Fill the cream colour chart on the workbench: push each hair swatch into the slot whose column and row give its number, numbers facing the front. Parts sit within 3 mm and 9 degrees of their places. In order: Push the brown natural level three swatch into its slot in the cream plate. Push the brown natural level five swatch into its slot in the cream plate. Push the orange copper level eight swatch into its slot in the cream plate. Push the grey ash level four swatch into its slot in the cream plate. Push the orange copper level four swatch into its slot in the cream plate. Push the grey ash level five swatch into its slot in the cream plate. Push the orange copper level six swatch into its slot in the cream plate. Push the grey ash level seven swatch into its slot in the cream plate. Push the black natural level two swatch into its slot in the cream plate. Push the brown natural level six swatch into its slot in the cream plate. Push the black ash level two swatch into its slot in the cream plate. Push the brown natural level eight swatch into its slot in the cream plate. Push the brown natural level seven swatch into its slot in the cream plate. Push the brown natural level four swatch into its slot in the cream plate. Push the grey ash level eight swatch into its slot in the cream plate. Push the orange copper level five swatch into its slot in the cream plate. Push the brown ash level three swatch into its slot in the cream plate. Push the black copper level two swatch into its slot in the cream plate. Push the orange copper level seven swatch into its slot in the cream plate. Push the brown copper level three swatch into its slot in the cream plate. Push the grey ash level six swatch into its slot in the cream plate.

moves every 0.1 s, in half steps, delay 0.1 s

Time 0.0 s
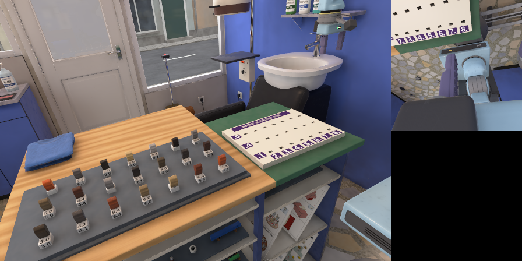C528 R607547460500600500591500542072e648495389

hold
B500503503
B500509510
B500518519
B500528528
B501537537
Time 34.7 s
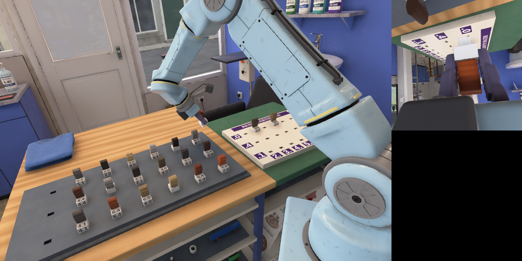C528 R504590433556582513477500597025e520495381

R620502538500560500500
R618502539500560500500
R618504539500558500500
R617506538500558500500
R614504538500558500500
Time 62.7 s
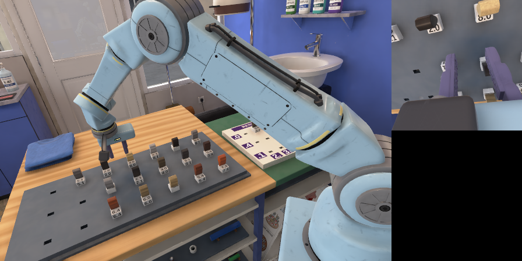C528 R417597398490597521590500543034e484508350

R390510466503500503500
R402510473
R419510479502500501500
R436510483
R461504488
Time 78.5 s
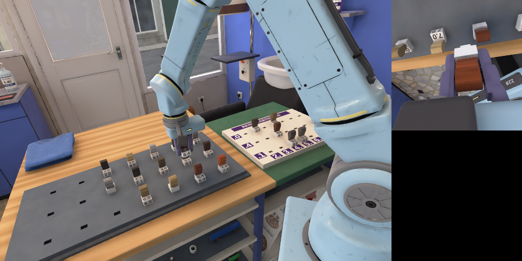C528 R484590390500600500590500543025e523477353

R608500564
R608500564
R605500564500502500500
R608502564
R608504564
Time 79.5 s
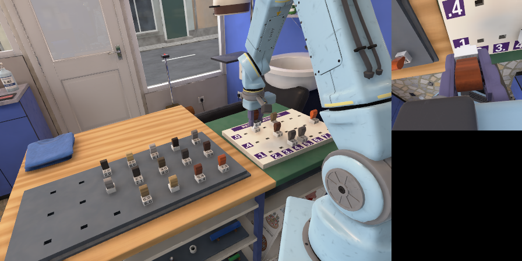C528 R543592425500600500591500541025e551478373

R609508565500502500500
R605508564
R608510564
R606512563
R597512558
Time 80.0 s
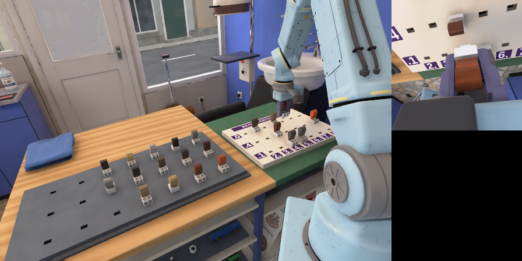C528 R573595443499600500591501541025e566486385

R579510545
R555508531
R526504516
hold
hold
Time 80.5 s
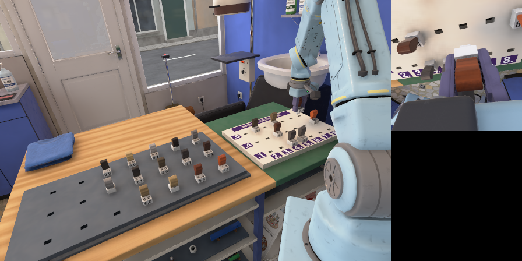C528 R586596451500600500591500541025e573491390

hold
hold
R500528500498500499500
R500556500
R500568500498502499500
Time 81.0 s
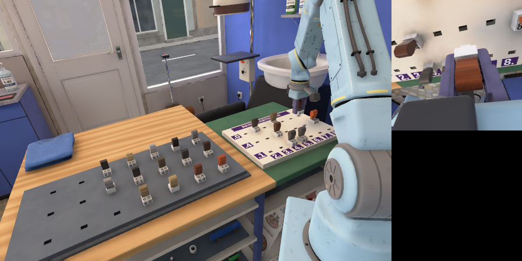C528 R585603450500600499591500541025e573494393

R500560500
R500546500500500500500
R500534500
R500526500
R500522500
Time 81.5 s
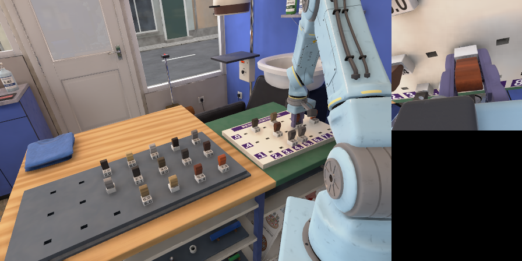C528 R585615450500600499592500540025e574501399

R500514500
hold
hold
R498502499500500500510
R495500496500500500509
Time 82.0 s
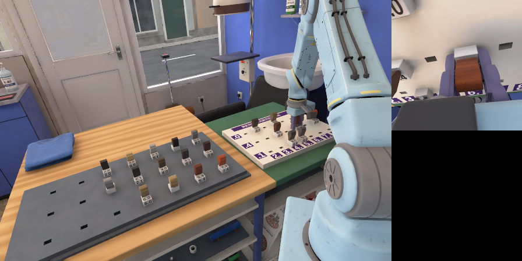C528 R585616450500600499592500540026e574502400

R497498497
hold
hold
hold
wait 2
R498478499
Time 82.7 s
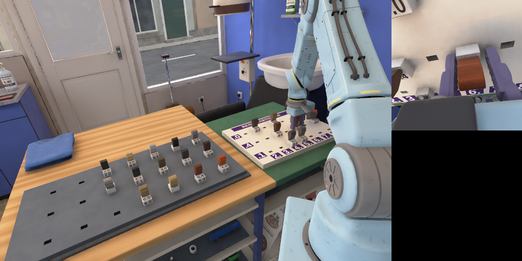C528 R585615450500600499592500540034e573501399

R498454499
R498438499
R491434498
R459440484500498500500
R420452467500492500500
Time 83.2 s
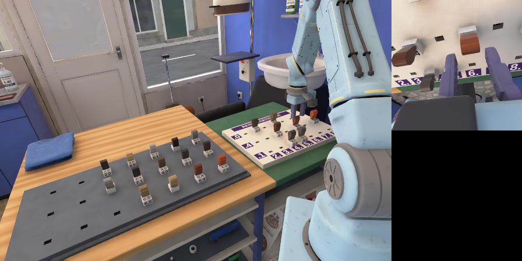C528 R581600448500600499591500541034e570492391

R393468457500474500500
R385480453500456500500
R382488451500438500500
R382492451498424499500
R379494451498416499500
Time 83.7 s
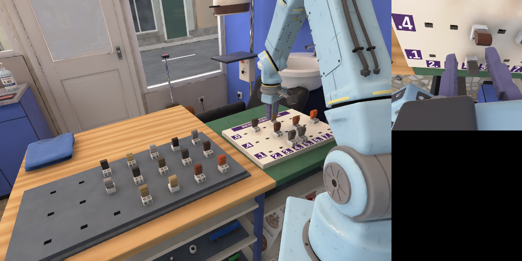C528 R550594436501600499563500577034e557483381

R381496452500416500500
R384498452499418502500
R382500451499416502500
R381500450500416500500
R382500451500418500500
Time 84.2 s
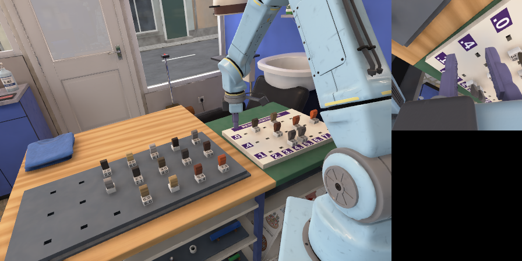C528 R518594422501600500488500599034e547482377

R384502452499418502500
R382504454499418502500
R384504452502418501500
R382506451502418501500
R382506451499416502500
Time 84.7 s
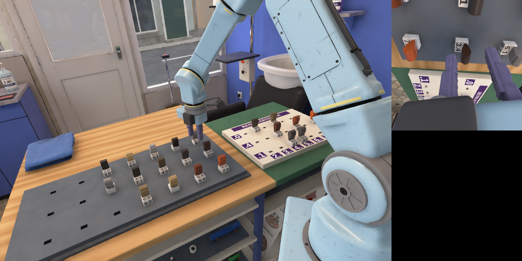C528 R486595409501600501421500561034e534486378

R381506452497416500500
R381506452500418500500
R382508451502418501500
R384510452500420500500
R384510452500426500500
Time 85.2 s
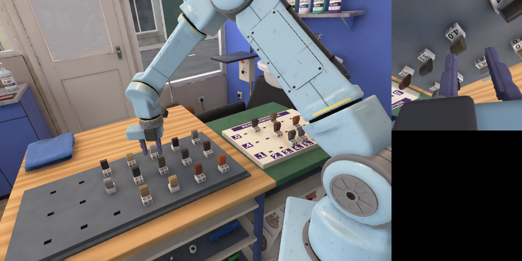C528 R453597396501600500401501487034e517497381

R381512450499442502500
R386512452499462502500
R410512464500482500500
R440510476
R471504488
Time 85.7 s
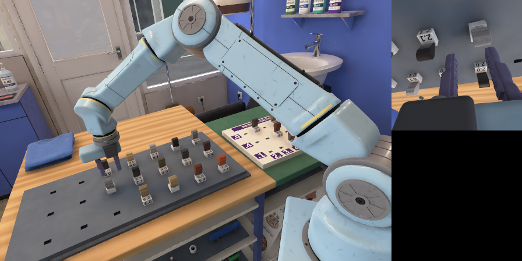C528 R427600385501600500410501457034e498510377

R491502498
R500500500
hold
R500504500500498500500
R498526499
